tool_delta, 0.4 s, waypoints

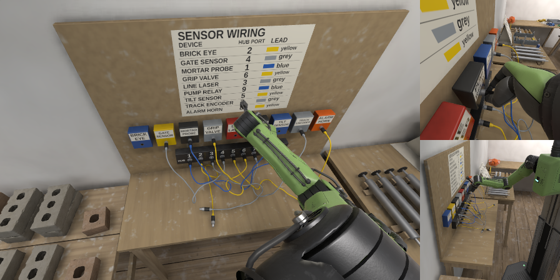R 202 560 566, -9 86 51, 100 7 6, 1, tips 13 36 123, 16 60 126, 6 45 63, -10 44 55. Base. Head -34 46. Camera 1625, 0 72 70, 100 0 0

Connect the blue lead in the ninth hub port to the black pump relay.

R500500500500500500502t500498500i500502500m500500500r500500500 B500500500
